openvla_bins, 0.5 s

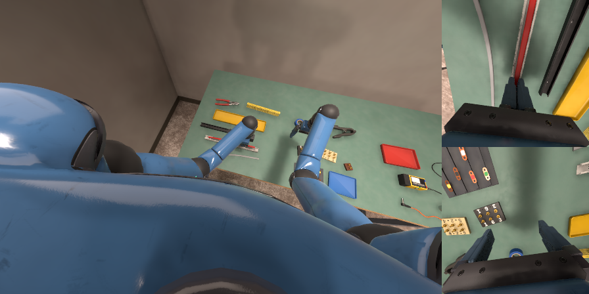R 450 -55 825, 0 39 92, -95 -28 12, 94. L 136 -20 893, 1 40 92, 28 -88 38, 7. Camera 867, 0 -39 -92

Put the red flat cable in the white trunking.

128 128 128 128 128 128 255 129 135 145 130 128 128 60
